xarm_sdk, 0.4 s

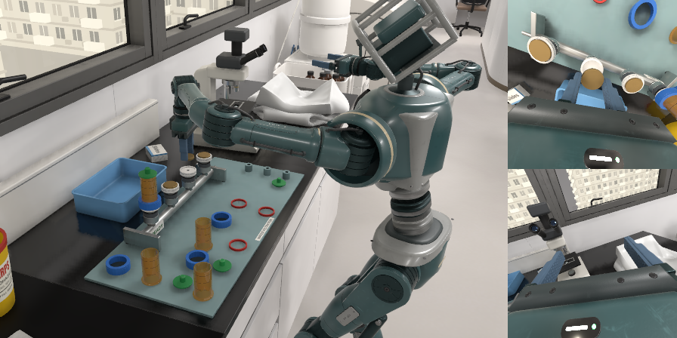R 492 -427 1195, 100 1 -1, 1 -100 1, 110. L 572 235 1024, 0 -1 -100, -39 92 -1, 39. Base. Camera -373 1225 1662, 51 -73 -45, -81 -59 3
right.set_servo_cartesian([492.2, -427.4, 1195.0, 138.3, -89.4, 42.0])
right.set_gripper_position(850)
left.set_servo_cartesian([572.4, 235.5, 1023.7, -179.2, -0.1, -156.8])
left.set_gripper_position(302)
base.move(0.0, 0.0, 0.0)

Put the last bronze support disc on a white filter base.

right.set_servo_cartesian([492.3, -427.4, 1195.0, 137.8, -89.4, 42.6])
left.set_servo_cartesian([572.5, 234.5, 999.0, -179.2, -0.1, -156.8])
left.set_gripper_position(228)
